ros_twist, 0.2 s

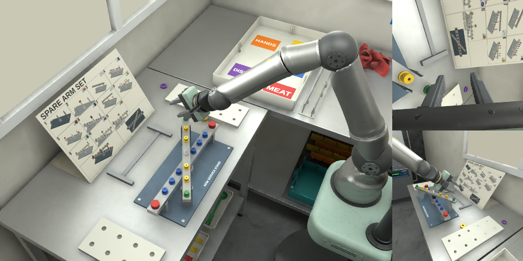R 683 74 172, 77 -9 -63, 62 -9 78, 42. Camera 168 891 1089, 32 -60 -73, -88 -48 0

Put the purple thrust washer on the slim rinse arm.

twist: {linear: {x: 0.150, y: -0.187, z: -0.063}, angular: {x: 0.87, y: -0.04, z: -0.82}}
gripper: {position: 0.042}
